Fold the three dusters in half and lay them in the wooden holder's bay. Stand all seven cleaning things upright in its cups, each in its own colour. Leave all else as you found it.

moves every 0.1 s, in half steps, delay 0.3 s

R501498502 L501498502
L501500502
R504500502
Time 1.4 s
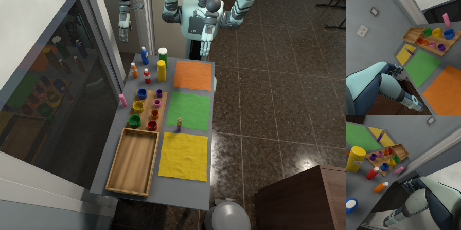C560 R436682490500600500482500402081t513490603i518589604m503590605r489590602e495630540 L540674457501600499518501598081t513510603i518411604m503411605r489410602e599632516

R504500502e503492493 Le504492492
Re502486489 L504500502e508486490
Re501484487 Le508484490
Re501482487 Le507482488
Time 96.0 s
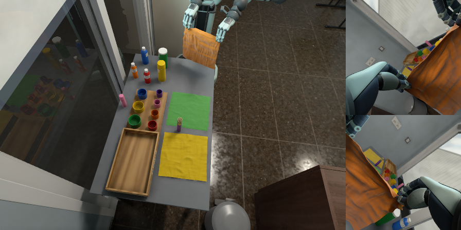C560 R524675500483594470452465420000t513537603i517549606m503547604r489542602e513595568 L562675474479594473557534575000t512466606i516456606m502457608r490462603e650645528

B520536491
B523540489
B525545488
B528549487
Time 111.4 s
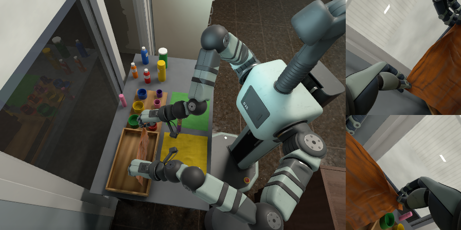C560 R467685345466594503406466508000t513538603i517550606m503546604r489542602e532605384 L461685299466594506592534483000t512466606i516456606m502458607r490462603e560649256

R470514509499500503500 L468514507
R470516509501500504500 L468518507499500503500
R470520506 L470518506
R471522507 L470520506499500503500
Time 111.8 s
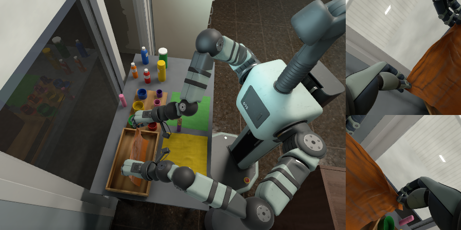C560 R459688346464593503407464508000t513538603i517550606m503546604r489542602e528608384 L454688300465593507592536483000t512466606i516456606m502458607r490462603e555651260

R474522508499500503500 L473522506501500504500
R476524507 L475526505
R477528506499500503500 L477526506499500503500
R477528506501500504500 L477528506499500503500e484526526
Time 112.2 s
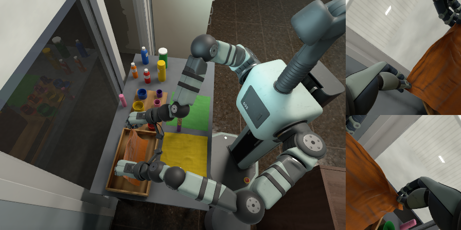C560 R452693347463593503408462508000t513538603i517550606m503546604r489542602e524613383 L447693301463593507591538483000t512466606i516456606m502458607r490462603e551653265

R478528507 L477528506501500504500
R478528507501500502500 L476528504
R477526506499500503500 L478528503499500503500
R480528506 L481530503499500503500
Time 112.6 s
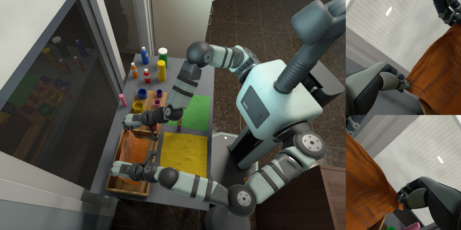C560 R447700348461592503408461508000t513538603i517550606m503546604r489542602e521619382 L441699302461592507590539483000t512466606i516456606m502458607r490462603e548658270

R483532507499500503500 L483530504
R483532504 L483530504499500503500
R483530504501500502500 L485532503499500503500
R486530505501500502500 L488532503
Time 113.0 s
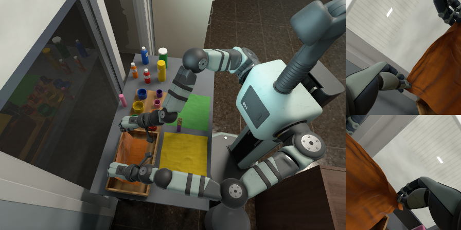C560 R442706348459591503409459508000t513538603i517550606m503546604r489542602e518625381 L436706303460591508590541483000t512466606i516456606m502458607r490462603e545662276

R489528505 L488526503501500502500
R492520506499500503500 L492520503
R495512503 L497512502
hold
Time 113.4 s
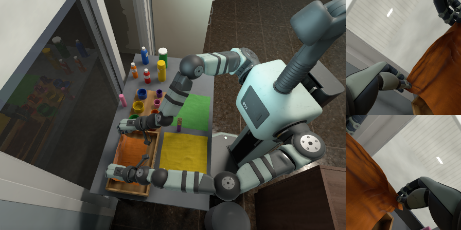C560 R438713349459591504409459508000t513538603i517550606m503546604r489542602e516632379 L432713303459591508589542483000t512466606i516456606m502458607r490462603e542666283

R501498502
hold
hold
hold
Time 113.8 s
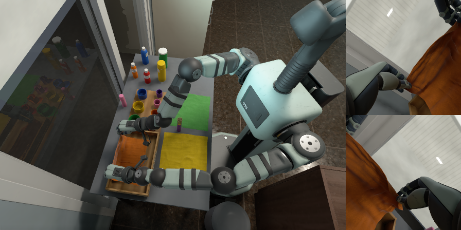C560 R437715349458591503410458508000t513538603i517550606m503546604r489542602e515634379 L431715304459591508589542483000t512466606i516456606m502458607r490462603e541667285

hold
R507502500 L510502500
R513504498 L514504500
R521508495 L522508497
R527510494 L529510497501500502500
R532512493 L534512496
